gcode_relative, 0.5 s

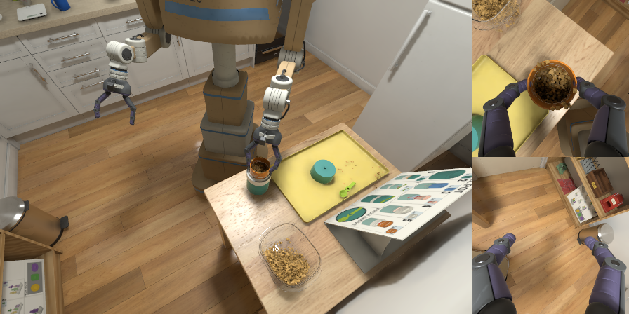R 380 -340 208, 61 -13 -78, 19 -93 31, 106, tips 0 -62 146, 0 61 147. L 439 240 146, 48 -5 -87, -11 -99 0, 63, tips 0 43 146, 0 -37 146. Base. Camera 871 262 805, -56 -15 -82, -23 97 -2

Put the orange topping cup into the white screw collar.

T1 G91 G1 X0.0 Y0.0 Z0.0 A0.0 B0.0 C0.0 S106.1
T2 G91 G1 X0.3 Y-0.2 Z-3.1 A0.0 B0.0 C0.0 S48.5
T2 M100 (thumb) 0.0 23.0 7.0
T2 M100 (index) 0.0 -31.2 16.1
